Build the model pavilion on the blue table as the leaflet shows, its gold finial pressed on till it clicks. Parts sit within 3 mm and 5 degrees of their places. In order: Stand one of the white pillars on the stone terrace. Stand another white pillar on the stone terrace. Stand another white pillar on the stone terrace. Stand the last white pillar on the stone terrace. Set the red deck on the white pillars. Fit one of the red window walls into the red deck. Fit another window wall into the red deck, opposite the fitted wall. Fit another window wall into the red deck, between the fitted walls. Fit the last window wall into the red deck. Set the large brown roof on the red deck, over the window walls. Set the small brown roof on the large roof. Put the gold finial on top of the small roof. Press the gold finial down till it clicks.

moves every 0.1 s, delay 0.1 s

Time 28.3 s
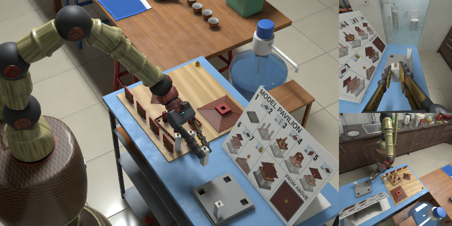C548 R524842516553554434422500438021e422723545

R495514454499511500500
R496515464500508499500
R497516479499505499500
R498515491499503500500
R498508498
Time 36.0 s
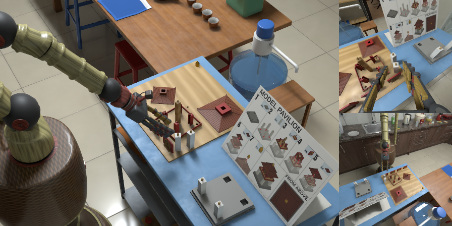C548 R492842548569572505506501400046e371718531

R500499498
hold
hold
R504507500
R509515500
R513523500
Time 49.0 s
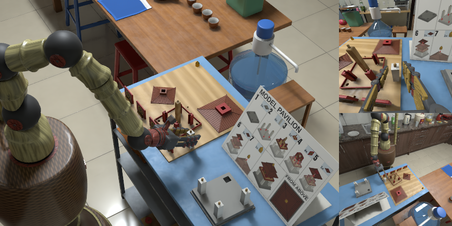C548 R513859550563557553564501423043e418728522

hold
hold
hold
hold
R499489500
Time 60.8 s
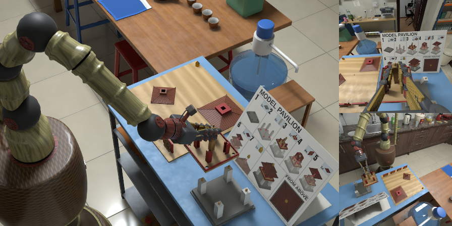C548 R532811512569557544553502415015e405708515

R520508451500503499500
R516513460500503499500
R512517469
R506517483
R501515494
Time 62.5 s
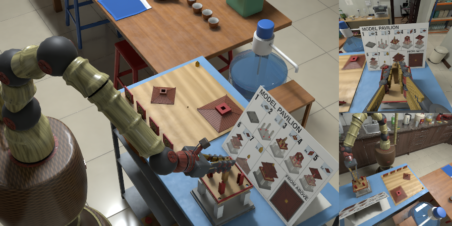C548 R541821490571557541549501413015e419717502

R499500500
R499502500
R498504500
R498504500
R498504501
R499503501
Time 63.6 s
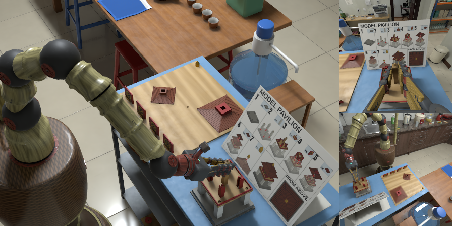C548 R541826490571557541549501413015e420720501

R498502501
R498500501
hold
R499499500
hold
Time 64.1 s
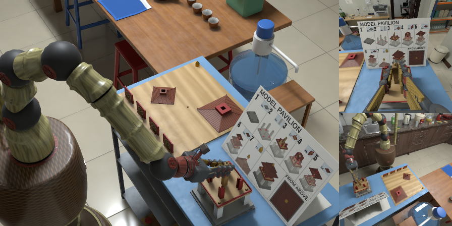C548 R541828490571557541550501413015e421720500

R499499500500500500519
hold
R498498501
hold
hold
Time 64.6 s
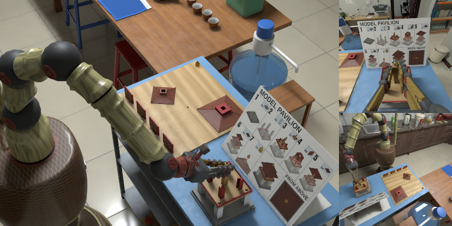C548 R541828490571557541550501413019e421721500

hold
hold
hold
R494489497
R490481495
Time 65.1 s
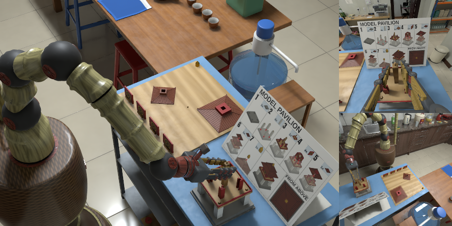C548 R541828490571557541550501413035e421720500

R487474493
R485476496
R483482505500497500500
R480489517500495501500
R475495530500491501500
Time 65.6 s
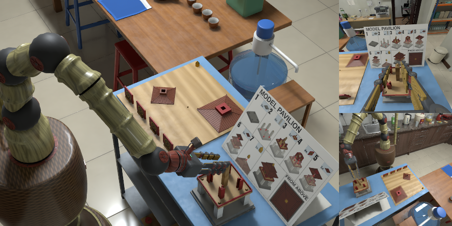C548 R534818489570557543551501414035e414715502

R470498541499488501492
R467501547499486501500
R466502549499484501500
R467504549499483501500
R467505549499482501500
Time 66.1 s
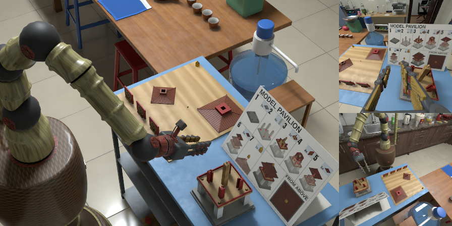C548 R519818510559559556569500427030e407711509

R467506550499480502500
R467506549499479502500
R468507549499480501500
R469507548499480501500
R468507548499479501500
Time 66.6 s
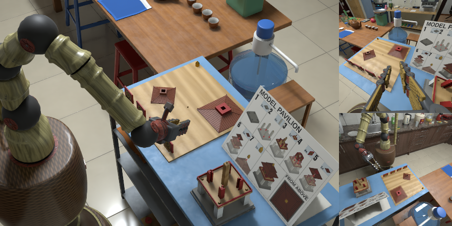C548 R503822535537561570588500453027e405709514

R469508547499479501500
R469509547499479501500
R470509546499479501500
R470509546499480500500
R470509546499480500500
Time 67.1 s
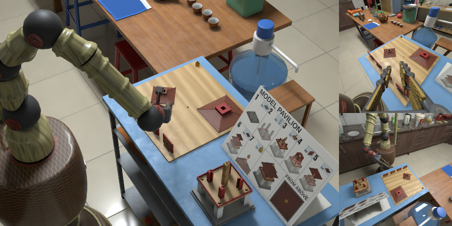C548 R488827558509564577599501487027e407710520

R469510547498480500500
R469511548498480500500
R469512548499480500500
R469513547499481500500
R469514547499482500500
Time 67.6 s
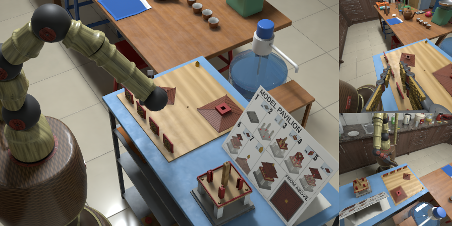C548 R472833582483566573598501522026e411711529

R470515546499483499500
R471517545500485499500
R473519543500486499500
R477521536500489500500
R482521528500491500500
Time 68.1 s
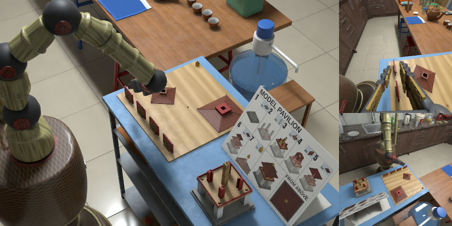C548 R458843605465568564588501548027e416715541

R488519518500495500500
R493515510500497499500
R496508503
hold
hold
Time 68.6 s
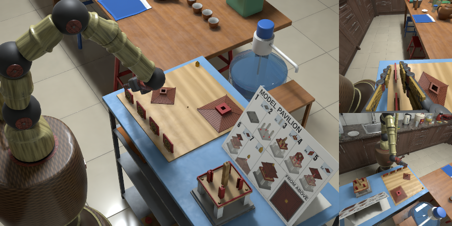C548 R453851612460569561584501554026e420720548

R500498499
hold
hold
R500499498
hold
R500499498
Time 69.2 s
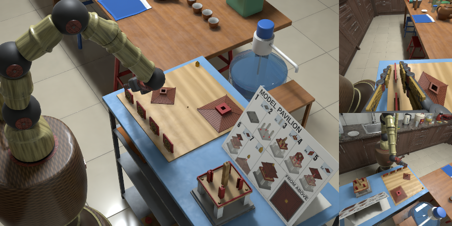C548 R453851612460569561584501554027e420720548

hold
hold
R497506502
R494514506
R493520508
R494519509
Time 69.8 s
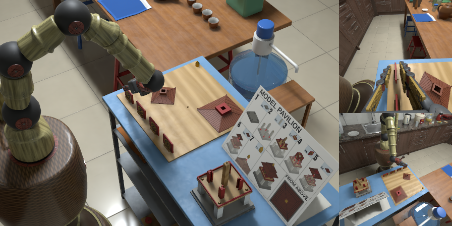C548 R452855614460569561584501554027e422721549

R495513507
R496509503500500500473
R498503501
R498501500
hold
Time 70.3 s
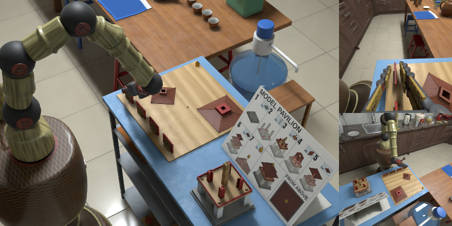C548 R450861616460568561584501554027e425725552

hold
hold
hold
hold
R500489499
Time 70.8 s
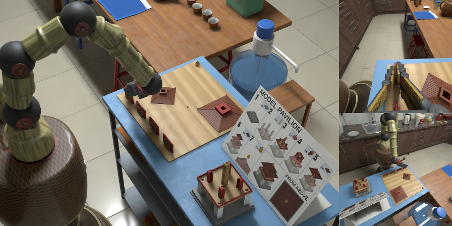C548 R450861617460569561584501554005e425725552

R500477498501501500500
R502462496501504500500
R505454492500508500500
R511450485500511500500
R516451478500513500500
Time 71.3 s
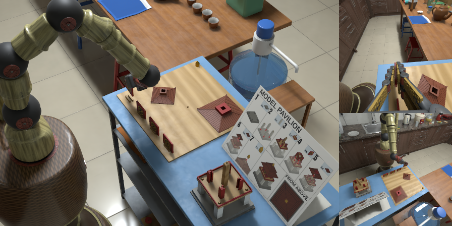C548 R452846615466569564588500547005e416717548

R521456471500515501500
R525461466500516501500
R528467463500517500500
R530471461500517500500
R531475459499518500500
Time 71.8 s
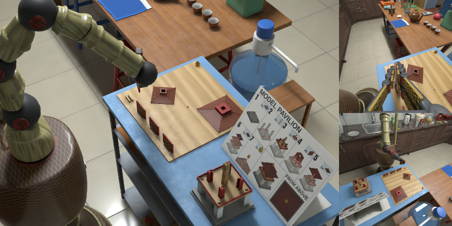C548 R464826599484568571598500521005e401707536

R531478458499519500500
R532481457499519499500
R532483457500520500500
R532486457500520500500
R532488457499520500500
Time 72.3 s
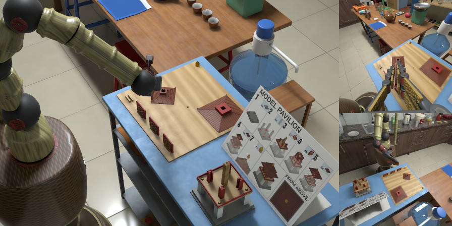C548 R480816578508568573599501488005e393703530

R532490456499520499500
R532491456499520499500
R532493455499520500500
R533494455499520500500
R534495455500520499500
